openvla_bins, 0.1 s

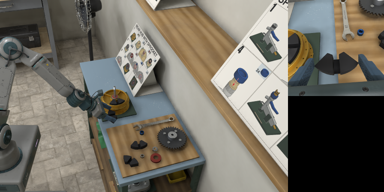R -170 91 1588, 67 36 65, 34 63 -70, 86. Base. Camera 2067, 4 -75 -66

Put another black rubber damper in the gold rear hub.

123 113 136 128 128 128 176 128 128 128
